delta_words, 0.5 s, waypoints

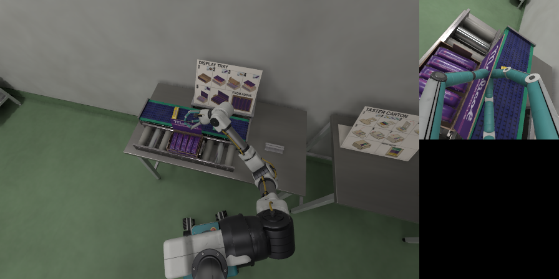R -142 944 615, -73 65 21, 25 -3 97, 0, tips 0 -7 198, 4 2 199, -4 2 199. Base. Head -10 62. Camera 1111, 0 88 47, 100 0 0

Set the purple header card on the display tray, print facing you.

R right 5 down 12 away 5 tipaway 1 cw 1 tipleft 1 open 16t500514495i480489490m520488490 B500500500 E500500
